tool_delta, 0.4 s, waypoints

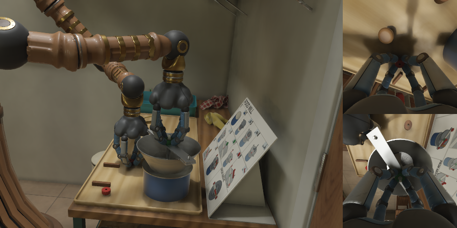R 15 350 837, 0 100 0, 71 0 -71, 24, tips 0 -21 178, 22 0 178, 0 22 178, -22 0 178. L -120 511 986, 0 100 0, 95 0 -30, 22, tips 0 20 179, 21 0 178, 0 -22 179, -21 1 179. Base. Camera 1337, 2 31 95, 100 -6 0

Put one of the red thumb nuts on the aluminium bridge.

R501501501500500500505t500497500i503500500m500502500r497500500 L500500500500500500485t500491496i492500496m500512494r511500495 B500500500
